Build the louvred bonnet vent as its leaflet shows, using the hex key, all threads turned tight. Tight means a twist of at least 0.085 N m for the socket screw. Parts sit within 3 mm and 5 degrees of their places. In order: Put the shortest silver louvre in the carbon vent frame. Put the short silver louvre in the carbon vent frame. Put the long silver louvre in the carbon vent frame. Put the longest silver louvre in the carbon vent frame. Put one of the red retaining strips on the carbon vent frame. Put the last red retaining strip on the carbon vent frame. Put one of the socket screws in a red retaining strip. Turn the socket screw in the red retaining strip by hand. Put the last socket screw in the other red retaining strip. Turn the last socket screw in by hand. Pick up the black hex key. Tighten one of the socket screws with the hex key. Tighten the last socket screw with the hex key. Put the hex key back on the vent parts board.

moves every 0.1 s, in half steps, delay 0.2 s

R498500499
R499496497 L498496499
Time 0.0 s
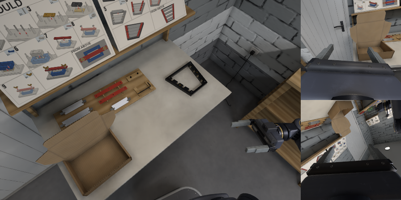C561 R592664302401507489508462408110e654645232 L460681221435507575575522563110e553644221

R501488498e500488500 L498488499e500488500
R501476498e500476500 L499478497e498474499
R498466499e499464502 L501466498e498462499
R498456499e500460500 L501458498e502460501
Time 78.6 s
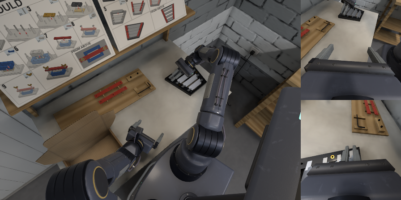C561 R542727410429555457438478575011e585642376 L513704323544554571585500447110e474601253

R499498497490502492500
R500498500487502489500
R498498499482500486500
R498498499480500485500
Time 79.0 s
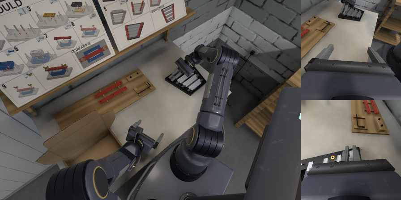C561 R542727410430556455438485577011e584643377 L513704323544554571585500447110e474601253

R499498497486500491500
R501498498494500498500
hold
R501500498499500502500
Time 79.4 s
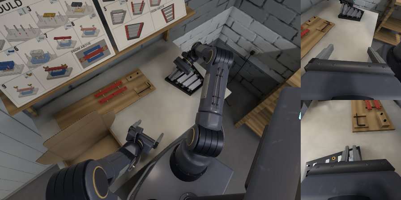C561 R542727410435555448437499578011e581646378 L513704323544554571585500447110e474601253

hold
hold
R501500498500500500500
hold
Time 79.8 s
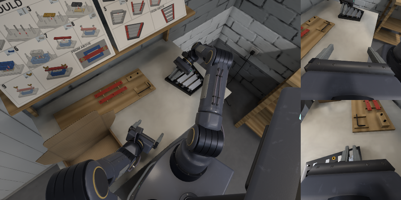C561 R542727410434554448437499578011e581647378 L513704323544554571585500447110e474601253

hold
R501500498501500498510
R501500498501500498504
hold
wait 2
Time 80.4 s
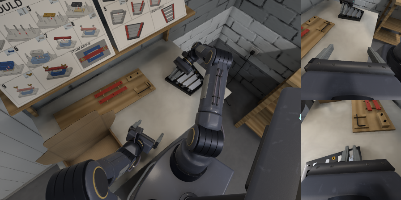C561 R542727410434554447437500578013e581647379 L513704323544554571585500447110e474601253

hold
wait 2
R501496498
R501492498
R499486497
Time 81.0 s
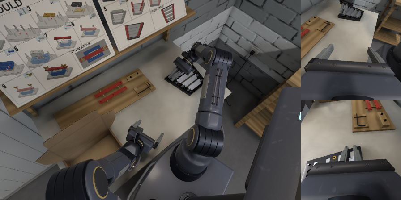C561 R542727410435554447437500578015e581647379 L513704323544554571585500447110e474601253

R494472494
R485462489502500501521 L501498498
R461460479503500499500 L504498506
R435468466504500495500e470444484 L510496516497502501500
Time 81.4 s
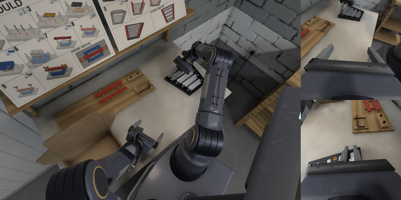C561 R541723410435554448437499578015e581643377 L513704323544554571585500447110e474601253

R415476458504502495500e461442483 L515494532495504503500
R408484453504502493500 L521490545494504504500
R402486451504502493500 L526488555494504506500
R404486452506500494500 L526490555494504506500
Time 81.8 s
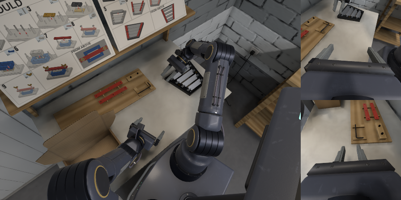C561 R527717403436558449438499578036e574631373 L515704329545557569584499446110e475601255

R402488451506500494500 L528488557494504504500
R408492453504502493500 L527490553494504504500
R424498461504502495500 L520490542494504504500
R448502473 L514492530495504503500e458532512
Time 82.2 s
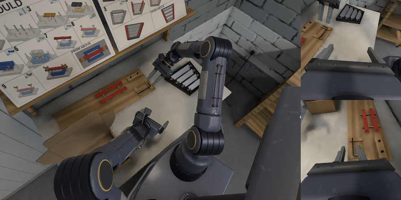C561 R504715391439563452438500579036e566623370 L522702343545562564582500443110e474604260

R455502477503500499500 L510492526497502501500e479522512
R459504478503500497500 L511494525499500502500
R447504470503502497500 L517494531497502503500
R424508461504502495500 L522490543494504504500
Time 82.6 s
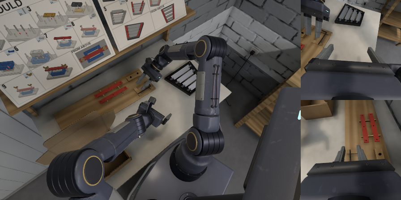C561 R494716387440565454439500579036e561622369 L523700349545565562581500442110e471608263

R410510454504502493500 L526488550494506506500
R406512453506500494500 L525490552494504506500
R423510460506500496500 L519490544494502504500
R444506471503502497500 L515492530
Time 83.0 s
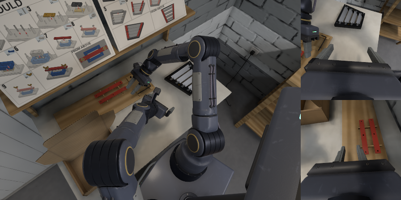C561 R478718379442569456440500580036e552622368 L528699359544569558579501439110e494605269

R470500484 L508496515497500501500
L504496506
R499498497
R501498498 L501498496
